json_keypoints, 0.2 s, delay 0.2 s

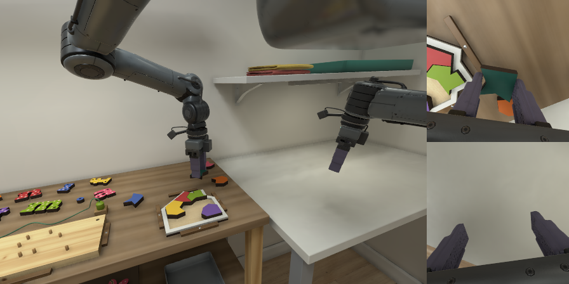R 214 -245 99, 17 12 -98, 57 -82 0, 94. L 416 154 61, 1 1 -100, 78 -63 0, 45. Base. Camera -221 325 365, 90 -32 -29, -35 -94 -4
{"right": {"points": [194.4, -260.0, 216.0, 181.6, -198.7, 98.8, 247.0, -292.1, 98.3]}, "left": {"points": [415.2, 153.2, 180.5, 441.6, 133.7, 60.6, 391.0, 174.5, 60.4]}, "base": [0.0, 0.0, 0.000]}

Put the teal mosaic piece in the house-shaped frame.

{"right": {"points": [194.1, -260.0, 216.0, 181.3, -198.9, 98.8, 246.7, -292.2, 98.4]}, "left": {"points": [372.2, 186.3, 183.4, 399.5, 183.7, 63.3, 344.6, 190.6, 63.4]}, "base": [0.0, 0.2, 0.000]}
